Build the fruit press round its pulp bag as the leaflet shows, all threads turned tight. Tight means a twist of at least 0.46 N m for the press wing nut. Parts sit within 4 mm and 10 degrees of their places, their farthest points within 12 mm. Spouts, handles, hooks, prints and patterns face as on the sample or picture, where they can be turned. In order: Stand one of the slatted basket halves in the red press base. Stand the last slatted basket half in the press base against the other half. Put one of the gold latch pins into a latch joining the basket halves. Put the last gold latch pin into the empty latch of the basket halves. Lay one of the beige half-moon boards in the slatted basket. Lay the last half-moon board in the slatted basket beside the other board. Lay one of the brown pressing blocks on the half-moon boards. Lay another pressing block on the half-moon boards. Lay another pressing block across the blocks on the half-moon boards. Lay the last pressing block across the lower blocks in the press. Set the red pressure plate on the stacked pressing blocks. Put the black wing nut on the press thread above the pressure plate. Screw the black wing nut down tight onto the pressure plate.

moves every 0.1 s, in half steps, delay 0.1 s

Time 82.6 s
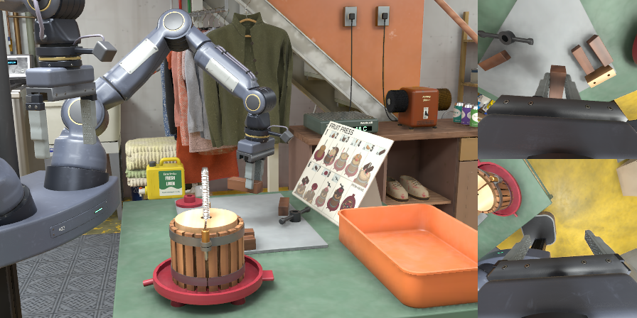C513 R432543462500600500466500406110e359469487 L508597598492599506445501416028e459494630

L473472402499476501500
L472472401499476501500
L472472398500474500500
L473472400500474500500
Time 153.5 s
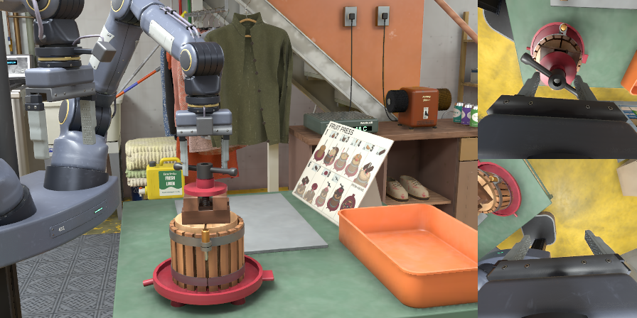C513 R432543462500600500466500406110e359469487 L482569523499600500600501498069e442480583

L499498501500592500500
L499498501499590501500
L499500501499586501500
L499500504500582500500
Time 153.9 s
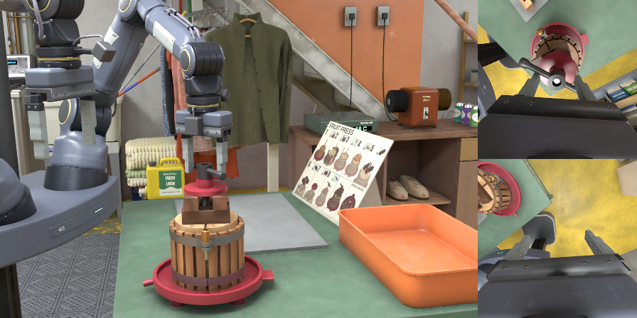C513 R431543462500600500466500406110e359469487 L482569523499600500571501430069e445482586

L499500504500572500500
L500500503500558500500
L500498503500552500500
L499498501500544500500
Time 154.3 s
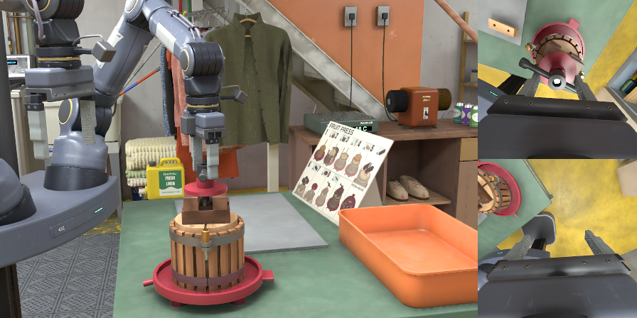C513 R431543462500600500466500406110e359469487 L482569523500600501534501406069e448483588

L499498501500526500500
hold
hold
L500500503499516499500
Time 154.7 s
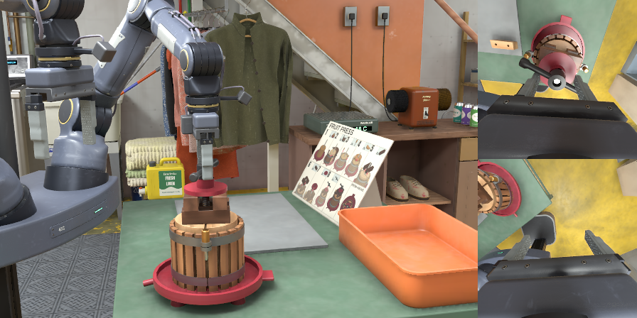C513 R432543462500600500466500406110e359469487 L482569523500600501519501402069e448483588

L500500503499532499500e513508510
L500498503500536500500
L499498501500528500500
L499498501500516500500
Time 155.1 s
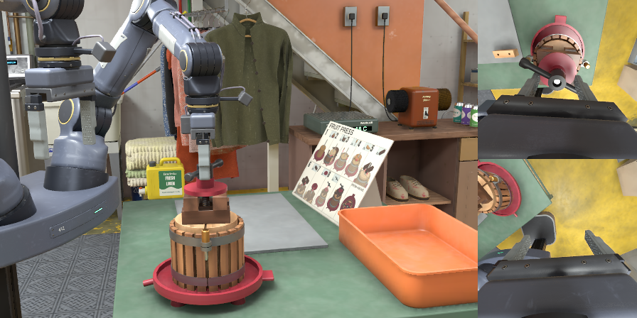C513 R432543462500600500466500406110e359469487 L482569523500600501498501400069e450484590

hold
hold
L499498501500516500500
L499500501500534500500
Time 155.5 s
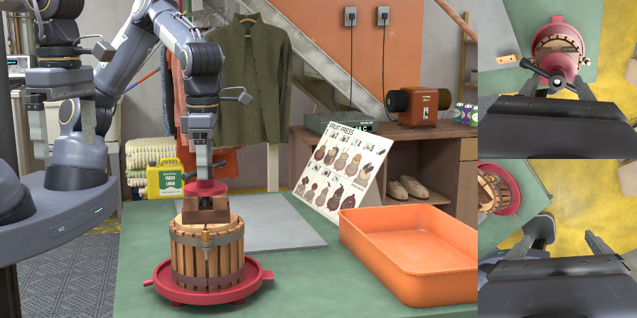C513 R432543462500600500466500406110e359469487 L482569523500600501491501400069e451485590

L499500501500536500500
L499500501500528500500
L499498501500516500500
hold
